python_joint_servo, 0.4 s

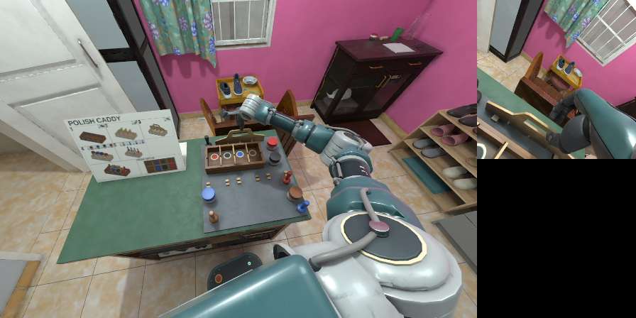R joints 51 47 -58 87 35 -63 50, 656 -259 150, 5 -1 -100, 98 -19 5, 19, tips 15 29 125, 24 64 126, 6 64 125, -10 40 66, -22 39 60. Torso joints 840. Base. Head -22 55. Camera 121 -32 701, 53 -21 -82, -38 -93 0
arm.servo_j([0.899, 0.823, -1.004, 1.513, 0.615, -1.094, 0.875])
arm.gripper.move(0.019)
arm.move_thumb(0.015, 0.029, 0.125)
arm.move_index(0.024, 0.064, 0.126)
arm.move_middle(0.006, 0.064, 0.125)
arm.move_ring(-0.010, 0.040, 0.066)
arm.move_little(-0.022, 0.039, 0.060)
torso.move(0.840)
base.move(0.000, 0.000, 0.000)
head.move(-0.385, 0.960)

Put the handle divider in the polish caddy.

arm.servo_j([0.902, 0.811, -1.002, 1.503, 0.597, -1.108, 0.898])
arm.move_thumb(0.015, 0.029, 0.124)
arm.move_little(-0.021, 0.039, 0.060)
head.move(-0.383, 0.960)
